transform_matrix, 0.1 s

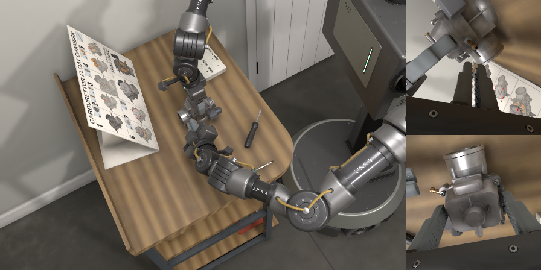R 578 -125 871, 0 0 -100, 23 -97 0, 74. L 610 -48 868, 9 -93 -35, 73 30 -61, 5. Base. Camera 623 654 1989, -3 -50 -86, -96 26 -12
right matrix: 0.973 0.231 0.000 0.578 0.231 -0.973 -0.003 -0.125 -0.001 0.003 -1.000 0.871; gripper: 0.074
left matrix: -0.676 0.732 0.088 0.610 0.204 0.300 -0.932 -0.048 -0.708 -0.612 -0.352 0.868; gripper: 0.005
base: 0.000 0.000 0.000

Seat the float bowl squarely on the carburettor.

right matrix: 0.973 0.232 -0.002 0.578 0.232 -0.973 -0.003 -0.126 -0.002 0.002 -1.000 0.871; gripper: 0.071
left gripper: 0.008
